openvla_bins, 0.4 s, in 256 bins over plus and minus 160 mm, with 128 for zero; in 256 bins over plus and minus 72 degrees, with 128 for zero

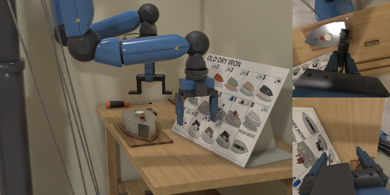R 150 64 1448, 3 97 23, -97 9 -25, 94. L 14 -71 1738, 3 98 22, 15 -22 96, 27. Base. Camera 1296, -3 -98 -22

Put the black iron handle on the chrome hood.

128 128 128 128 128 128 255 119 125 111 129 158 134 0 128 128 128
